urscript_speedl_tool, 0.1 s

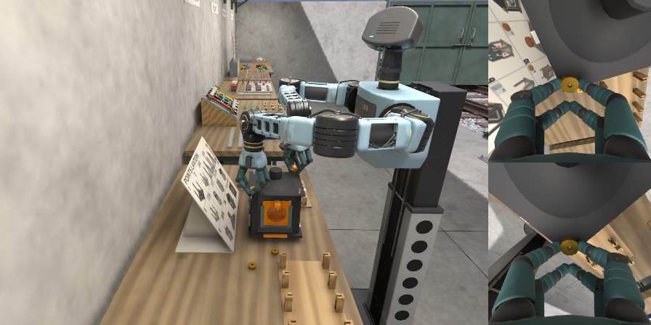R 195 479 1081, 6 100 5, -68 0 73, 18, tips 18 -17 130, 19 18 131, -19 4 127, -19 -7 127. L 23 478 908, -3 100 -8, 93 0 -36, 19, tips 18 18 130, 19 -17 131, -19 -5 127, -19 6 126. Base. Camera 676, 0 39 92, 100 0 0

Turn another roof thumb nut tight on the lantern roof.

speedl(in_tool([0.012, -0.039, 0.000, 0.17, 0.00, 2.19]), a=5) # right
rq_move(246) # right
set_thumb([0.000, 0.000, 0.000]) # right
set_index([0.000, 0.000, 0.000]) # right
set_middle([0.000, 0.000, 0.000]) # right
set_ring([0.000, 0.000, 0.000]) # right
speedl(in_tool([-0.001, -0.045, 0.001, 0.11, -0.01, 2.21]), a=5) # left
rq_move(246) # left
set_thumb([0.000, 0.000, 0.000]) # left
set_index([0.000, 0.000, 0.000]) # left
set_middle([0.000, 0.000, 0.000]) # left
set_ring([0.000, 0.000, 0.000]) # left
set_base([0.000, 0.000, 0.00])
